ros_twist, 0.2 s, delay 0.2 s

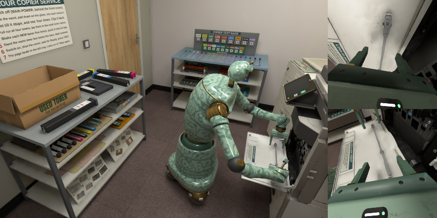R 598 -135 587, 12 86 -49, 99 -14 0, 78. L 601 145 571, 3 -29 -96, 99 -10 6, 78. Base. Camera 303 -1352 1629, -36 79 -50, 91 41 0

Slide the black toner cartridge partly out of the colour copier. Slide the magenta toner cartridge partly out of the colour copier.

right_twist: {linear: {x: -0.024, y: -0.003, z: 0.037}, angular: {x: 0.14, y: -0.09, z: -0.65}}
right_gripper: {position: 0.078}
left_twist: {linear: {x: -0.004, y: 0.012, z: -0.011}, angular: {x: 0.46, y: -0.27, z: -0.42}}
left_gripper: {position: 0.078}
cmd_vel: {linear: {x: 0.000, y: 0.000}, angular: {z: 0.00}}
